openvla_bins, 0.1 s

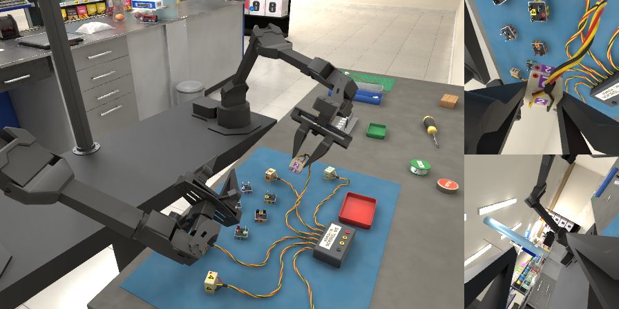R -22 27 746, 25 -71 65, 69 60 40, 50. L 161 13 814, -53 85 2, 80 51 -33, 28. Camera 575, 0 -86 -52

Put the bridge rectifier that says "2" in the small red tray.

128 128 128 128 128 128 193 139 134 130 142 110 108 70
